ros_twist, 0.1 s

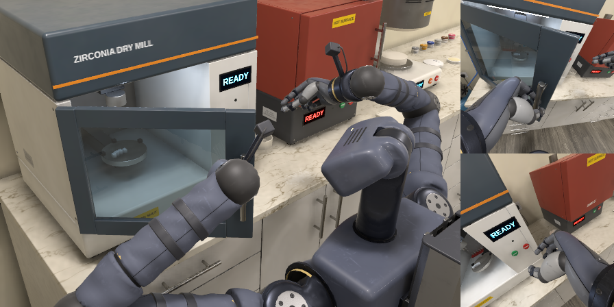R 430 -141 1221, 56 60 -58, 72 -69 -3, 16, tips 15 25 124, 15 68 125, 6 43 74, -10 40 66, -22 39 60. L 281 118 1168, 10 -70 -71, -99 -14 0, 1, tips 15 -35 125, 16 -58 125, 6 -44 74, -10 -40 66, -21 -39 60. Camera -322 653 1705, 67 -55 -50, -63 -77 0

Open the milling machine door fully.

right_twist: {linear: {x: 0.000, y: 0.000, z: 0.000}, angular: {x: 0.00, y: 0.00, z: 0.00}}
right_gripper: {position: 0.016}
right_thumb: {thumb_x: 0.000, thumb_y: 0.000, thumb_z: 0.000}
right_index: {index_x: 0.000, index_y: 0.000, index_z: 0.000}
right_middle: {middle_x: 0.000, middle_y: 0.000, middle_z: 0.000}
right_ring: {ring_x: 0.000, ring_y: 0.000, ring_z: 0.000}
right_little: {little_x: 0.000, little_y: 0.000, little_z: 0.000}
left_twist: {linear: {x: -0.129, y: 0.186, z: 0.000}, angular: {x: -0.01, y: -0.03, z: -0.29}}
left_gripper: {position: 0.001}
left_thumb: {thumb_x: 0.000, thumb_y: 0.000, thumb_z: 0.000}
left_index: {index_x: 0.000, index_y: 0.000, index_z: 0.000}
left_middle: {middle_x: 0.000, middle_y: 0.000, middle_z: 0.000}
left_ring: {ring_x: 0.000, ring_y: 0.000, ring_z: 0.000}
left_little: {little_x: 0.000, little_y: 0.000, little_z: 0.000}
